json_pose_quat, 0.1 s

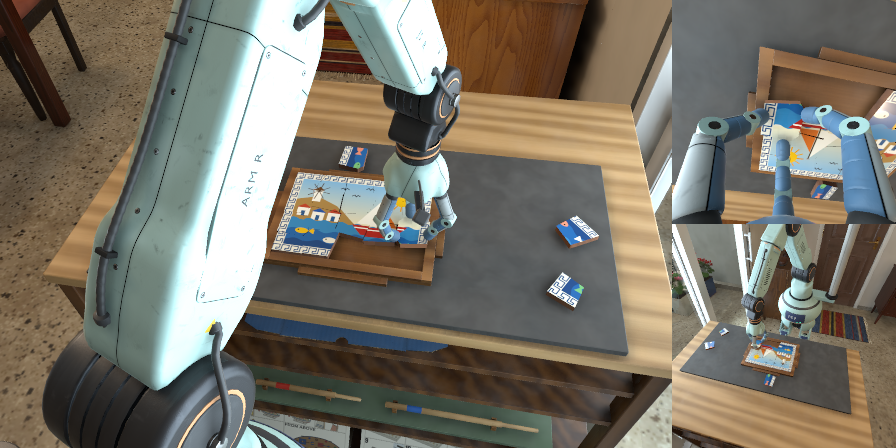R 421 -127 59, 0 0 -100, 25 97 0, 42, tips 0 -28 146, 27 15 146, -26 13 146. Base. Camera -158 -209 718, 63 22 -75, 28 -96 -5
{"arm": {"position": [0.421, -0.127, 0.059], "rotation": [0.001, -0.126, -0.992, 0.001], "gripper": 0.042, "thumb": [0.000, -0.028, 0.146], "index": [0.027, 0.015, 0.146], "middle": [-0.026, 0.013, 0.146]}, "base": [0.000, 0.000, 0.000]}

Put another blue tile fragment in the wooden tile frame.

{"arm": {"position": [0.424, -0.126, 0.057], "rotation": [0.001, -0.121, -0.993, 0.001], "gripper": 0.028, "thumb": [0.000, -0.022, 0.144], "index": [0.018, 0.011, 0.143], "middle": [-0.017, 0.010, 0.143]}}
